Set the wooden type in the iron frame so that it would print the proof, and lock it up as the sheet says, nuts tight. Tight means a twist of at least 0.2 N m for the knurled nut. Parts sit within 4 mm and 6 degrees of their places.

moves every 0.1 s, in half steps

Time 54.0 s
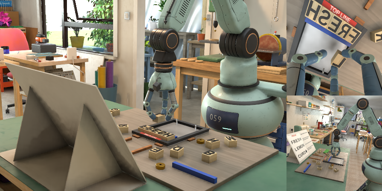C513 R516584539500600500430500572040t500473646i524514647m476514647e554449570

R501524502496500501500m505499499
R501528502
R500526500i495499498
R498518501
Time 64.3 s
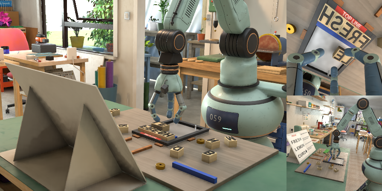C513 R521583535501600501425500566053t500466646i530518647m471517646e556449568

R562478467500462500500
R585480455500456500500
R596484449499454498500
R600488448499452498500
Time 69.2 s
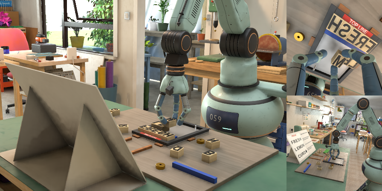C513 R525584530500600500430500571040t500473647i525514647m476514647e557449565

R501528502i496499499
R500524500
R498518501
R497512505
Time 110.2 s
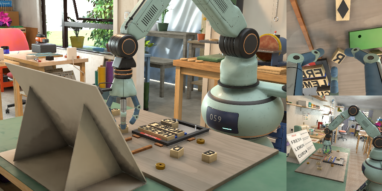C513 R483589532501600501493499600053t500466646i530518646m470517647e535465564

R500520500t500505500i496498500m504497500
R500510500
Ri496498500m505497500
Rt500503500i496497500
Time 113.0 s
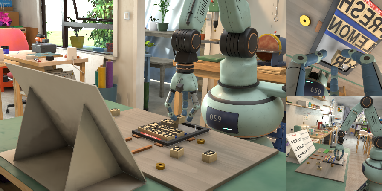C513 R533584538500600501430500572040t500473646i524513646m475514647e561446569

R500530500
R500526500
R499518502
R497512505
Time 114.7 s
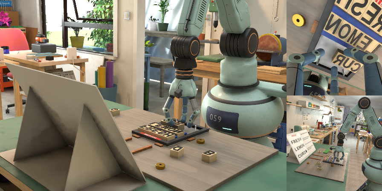C513 R533588538500600500432500573051t500466647i529517646m471517646e559447568

R497468490500472500500
R495478481501444498500
R490484463501418498500
R486484448500402500500
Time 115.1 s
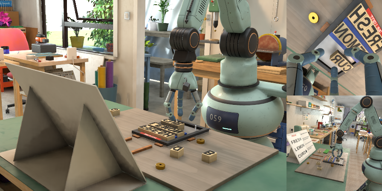C513 R532582534501600500409501541053t500466647i530517646m470517646e562446569

R486486442500396500500
R486490442500392500500
R485494442499394498500
R485494442498394499500
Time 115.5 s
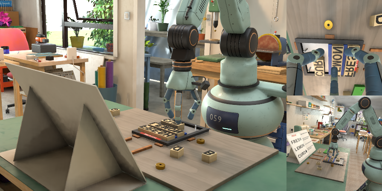C513 R529580523501600501404501473053t500466647i530517646m470517646e560449564

R486494442498392501500
R486496442498392501500
R485498442500396500500
R485500442500392500500
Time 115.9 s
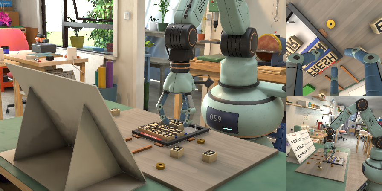C513 R526579510501600501454502411053t500466647i530517646m470517646e559453557

R485500442498394499500
R486502442498396499500
R486506442498394501500
R486508446498396501500
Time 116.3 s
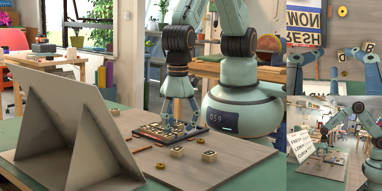C513 R523579497502600502532501405053t500466647i530517646m470517646e557460550

R489512457498408501500
R493512475498432501500
R497508488498462501500
hold
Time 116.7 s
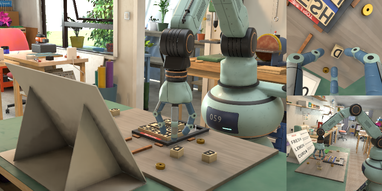C513 R521581489501600502581500441053t500466647i530517646m470517646e555464546

hold
hold
R498514501498498501500
R496530501498494501500
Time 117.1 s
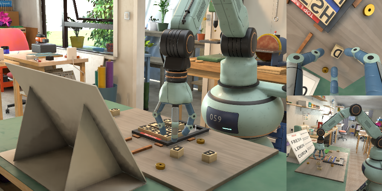C513 R521583489501600501583500444053t500466647i530517646m470517646e555464546

R496540501
R498540501501498502500
R500532500
R500520500t500505500i496498500m504498500
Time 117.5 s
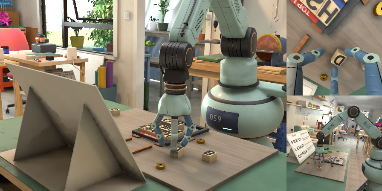C513 R521591489500600501584500446053t500466647i530517646m470517646e553469543

R500508500
Rt500505500m504498500
Rt500503500i496498500m504498500
Rt500502499i497498499m503498499
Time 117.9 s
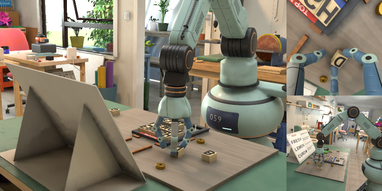C513 R521592489500600501584500446043t500471646i526515646m474515646e553469542

Rt500503499i496498499m504497499
Rt500503499i496498499
R500494500
R500484500
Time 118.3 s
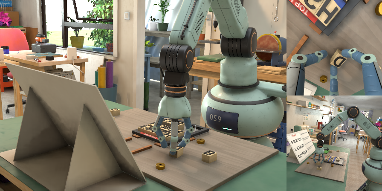C513 R521591489500600501584500446038t500474645i525513646m475513646e553469543

R500468500
R501456502500504500500
R502466508500528500500
R507478517500556500500
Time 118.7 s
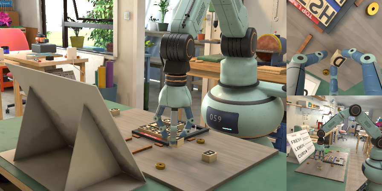C513 R521584489500600501579501438038t500474645i525513646m475513646e555464546

R513486532500580500500
R518488545499598498500
R522490550499606498500
R522492552500606500500
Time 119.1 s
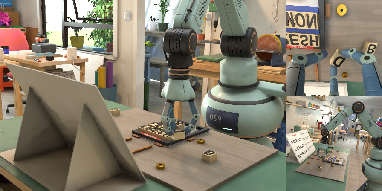C513 R524581498500600500520500402038t500474645i525513646m475513646e557458552

R522494552502606499500
R520496553501608498500
R520498553499608498500
R520498551500606500500
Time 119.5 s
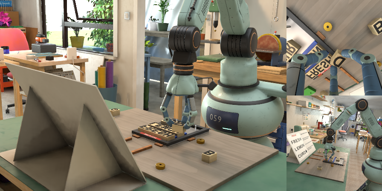C513 R528580509500600500451500413038t500474645i525513646m475513646e560452558

R522500550502606499500
R522502550502606499500
R520502553500608500500
R520504553500606500500
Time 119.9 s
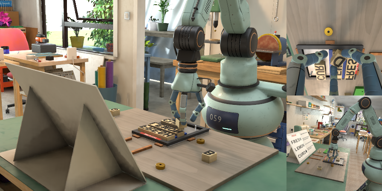C513 R533580521500600501401500485038t500474645i524513646m475513646e563448564

R522506552500608500500
R521508548500604500500
R516512537500590500500
R508512523500570500500
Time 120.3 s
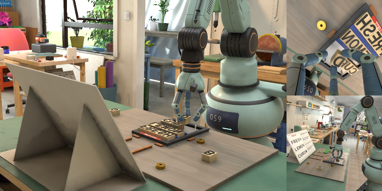C513 R537582532500600500419500558038t500474645i524513646m475513646e564445568

R503508512499538498500
R501504504500512500500
R500500500500502500500
hold
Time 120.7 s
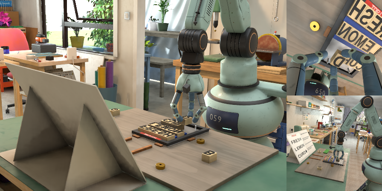C513 R538583533500600500430500572038t500474645i524513646m475513646e564445568

hold
R498514501501496498500
R498526501
R498528501499498498500
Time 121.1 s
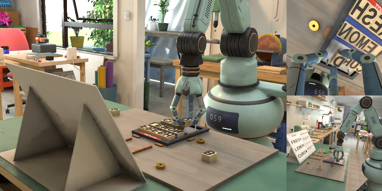C513 R537585533501600501429500571038t500474645i524513646m475513646e562447566

R498524501
R499518502
R497512505
R497506505
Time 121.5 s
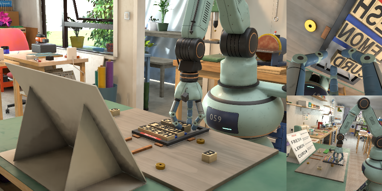C513 R537590534502600501429501570038t500474645i524513646m475513646e559449564

R497504503
Rt500499501i499500500m502501500
R501500498t500495501i502502500m499502500
Rt500493501i503503501m497503501
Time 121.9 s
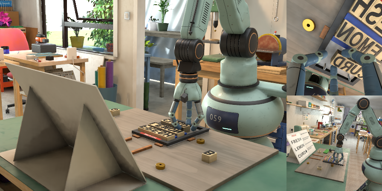C513 R537591534502600500429501570040t500473646i525513646m475513646e559449564

Ri503503500m497503500
Rm497502500
hold
hold
R500494500
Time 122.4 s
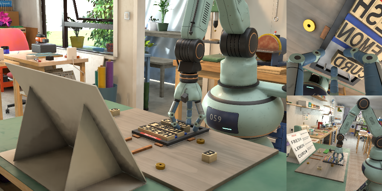C513 R537591534502600500429501570049t500467647i528516646m472516646e559449563

R500486500t500498500i502501500m498501500
R500474500
R498462501m499501500
R482464496
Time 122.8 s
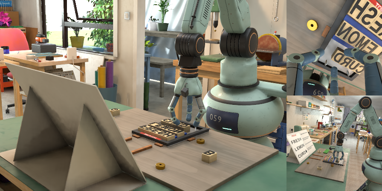C513 R537585534502600500429501570053t500466647i529517646m470517646e562446567

R461474492500502500500
R426478487502504499500
R394480483502506499500
R383484480501506502500
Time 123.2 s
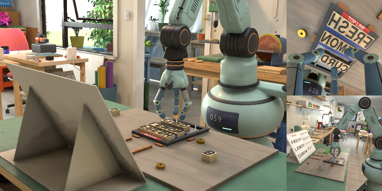C513 R521580531502600501431501572053t500466647i530517646m470517646e557448568

R380488478501506502500
R380492478501506502500
R385496479501504502500
R383498480501504502500
